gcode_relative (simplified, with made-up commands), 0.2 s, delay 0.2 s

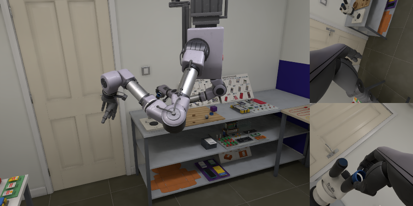R 372 -426 1098, 44 -65 -62, 59 -31 75, 28, tips 15 25 124, 22 67 125, 5 69 125, -12 42 56, -28 40 51. L 451 359 1212, 34 25 -90, -12 97 23, 96, tips 15 12 123, 26 -106 124, 5 -106 125, -16 -106 122, -40 -102 103. Base. Camera -36 1293 1639, 24 -91 -33, -97 -24 -5

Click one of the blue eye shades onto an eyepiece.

T1 G91 G1 X0.7 Y-1.6 Z0.3 A0.3 B0.1 C0.0 S13.5
T2 G91 G1 X0.0 Y0.0 Z0.0 A0.0 B0.0 C0.0 S95.7
